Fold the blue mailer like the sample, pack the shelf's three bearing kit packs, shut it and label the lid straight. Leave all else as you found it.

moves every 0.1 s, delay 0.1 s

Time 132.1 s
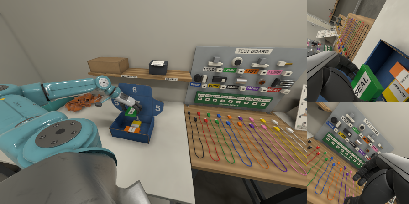C534 R609565266512594532534465588036t515522624i521572625m505572626e606572172 L471601368509594533402502520061t515492624i521416625m504416625e397542307 E554534

L501552507t500488499i500506500
L501541505t500487499
L500530504m500506499
L500522503t500488500
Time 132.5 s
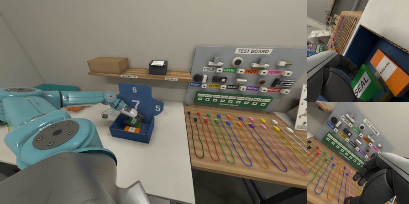C534 R609565266512594532534465588036t515522624i521572625m505572626e606572172 L471622371509594533403502523061t515492624i521416625m505416625e401548315 E554534

L500518503
L500511502
hold
hold
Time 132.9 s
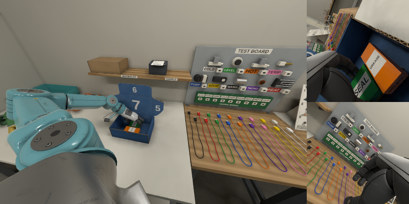C534 R609565266512594532534465588036t515522624i521572625m505572626e606572172 L471627372509594533403502522061t515492625i521416625m504416625e403549317 E554534

Lt501487499i500507500
hold
hold
L500499499
hold
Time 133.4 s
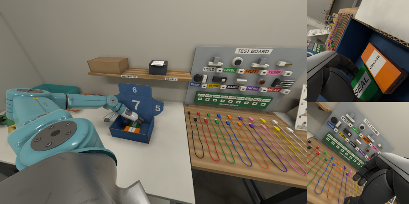C534 R609565266512594532534465588036t515522624i521572625m505572626e606572172 L471627372509594533403502522061t516492625i521416625m504416625e403549317 E554534

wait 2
Lt500493500i500504500m500504500
Lt500499500i500501500m500501500
Lt500501500i500499500m500499500
Lt500501500i500498500m500498500
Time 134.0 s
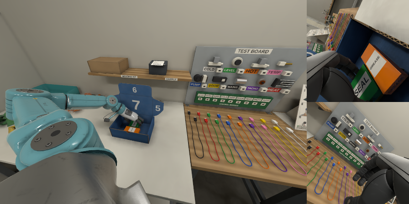C534 R609565266512594532534465588036t515522624i521572625m505572626e606572172 L471627372509594533403502522063t516493625i521416625m504415625e402549317 E554534

Lt500501500i500498500m500498500
Lt500502500i500497500m500497500
Lt500507500i500493500m500493500
Li500492500m500492500
